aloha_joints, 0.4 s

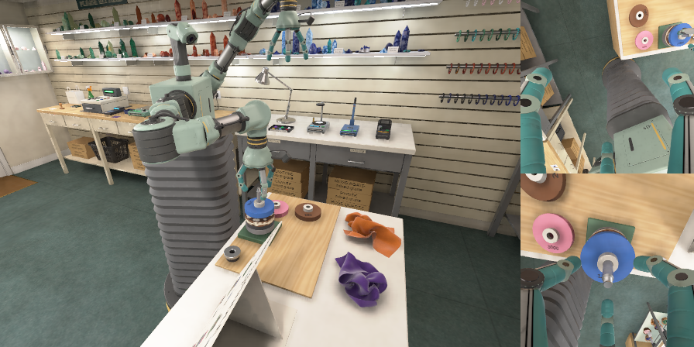R joints 99 78 -96 125 -123 111 -39, 360 -385 184, 0 0 -100, -63 -78 0, 75, tips 0 -46 147, 39 23 147, -39 23 147. L joints 141 -5 -109 46 -94 143 -95, 452 -32 557, 0 0 -100, 0 -100 0, 142, tips 0 82 147, 71 -41 147, -71 -41 147. Torso joints 476. Base. Camera 439 -1125 604, -9 89 -44, 100 8 -3
[2.461, -0.084, -1.905, 0.796, -1.641, 2.496, -1.657, 1.00, 0.000, 0.082, 0.147, 0.071, -0.041, 0.147, -0.071, -0.041, 0.147, 1.729, 1.355, -1.676, 2.185, -2.144, 1.938, -0.688, 0.53, 0.000, -0.046, 0.147, 0.039, 0.023, 0.147, -0.039, 0.023, 0.147, 0.476, 0.000, 0.000, 0.000]

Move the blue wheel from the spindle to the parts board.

[2.462, -0.083, -1.903, 0.799, -1.641, 2.495, -1.654, 1.00, 0.000, 0.082, 0.147, 0.071, -0.041, 0.147, -0.071, -0.041, 0.147, 1.654, 1.359, -1.694, 2.193, -2.168, 1.847, -0.638, 0.53, 0.000, -0.046, 0.147, 0.039, 0.023, 0.147, -0.040, 0.022, 0.147, 0.476, 0.000, 0.000, 0.000]
